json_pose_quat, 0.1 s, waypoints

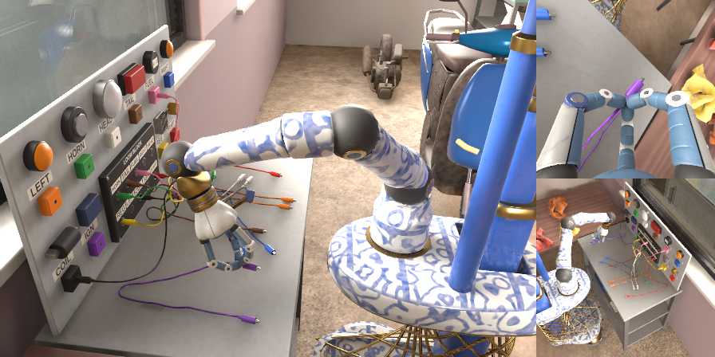R 415 247 93, -46 13 -88, -10 97 20, 2, tips 0 -9 133, 10 5 130, -4 6 134. Base. Camera 264 973 742, 11 -85 -51, -99 -13 1
{"arm": {"position": [0.415, 0.247, 0.093], "rotation": [0.234, 0.075, -0.966, -0.086], "gripper": 0.002, "thumb": [0.000, -0.009, 0.133], "index": [0.010, 0.005, 0.130], "middle": [-0.004, 0.006, 0.134]}, "base": [0.000, 0.000, 0.000]}

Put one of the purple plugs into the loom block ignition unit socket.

{"arm": {"position": [0.421, 0.200, 0.120], "rotation": [0.178, -0.128, -0.973, -0.066], "gripper": 0.000, "thumb": [0.000, 0.002, 0.125], "index": [0.001, 0.000, 0.123], "middle": [0.011, -0.006, 0.120]}, "base": [0.000, 0.000, -0.001]}
